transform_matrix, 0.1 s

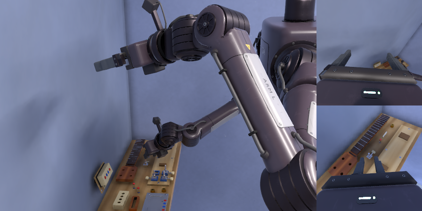R 520 -367 921, 48 -54 -69, -76 -66 0, 30. L 473 195 1429, 80 -53 -29, -54 -84 5, 110. Base. Camera 260 1003 1592, 15 -94 -31, -99 -15 -3
right matrix: 0.451 -0.755 0.476 0.520 -0.525 -0.655 -0.543 -0.367 0.722 -0.005 -0.692 0.921; gripper: 0.030
left matrix: 0.271 -0.538 0.799 0.473 -0.120 -0.842 -0.526 0.195 0.955 0.047 -0.292 1.429; gripper: 0.110
base: 0.000 0.000 0.000

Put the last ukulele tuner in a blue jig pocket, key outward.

right matrix: 0.451 -0.755 0.476 0.522 -0.525 -0.655 -0.543 -0.370 0.722 -0.005 -0.692 0.917
left matrix: 0.270 -0.538 0.799 0.473 -0.120 -0.842 -0.526 0.195 0.955 0.046 -0.292 1.428
